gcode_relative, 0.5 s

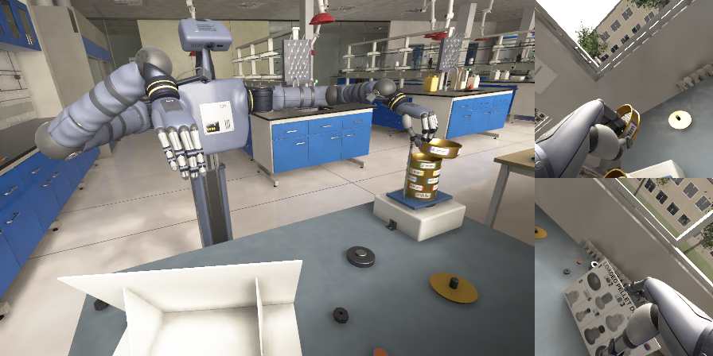R 556 -234 402, 0 0 -100, 100 0 0, 96, tips 15 -12 123, 21 106 124, 4 106 125, -13 107 122, -28 104 102. L 650 456 343, 33 0 -94, -94 1 -33, 0, tips 16 -38 123, 20 -54 125, 4 -50 124, -12 -50 122, -28 -55 109. Base. Camera 1094 -362 574, -80 47 -38, 52 85 -5

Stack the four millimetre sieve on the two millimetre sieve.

T2 G91 G1 X-56.8 Y71.5 Z31.5 A-0.5 B-0.5 C0.5 S0.0
T2 M100 (thumb) -1.2 0.0 1.0
T2 M100 (middle) -0.1 1.0 0.2
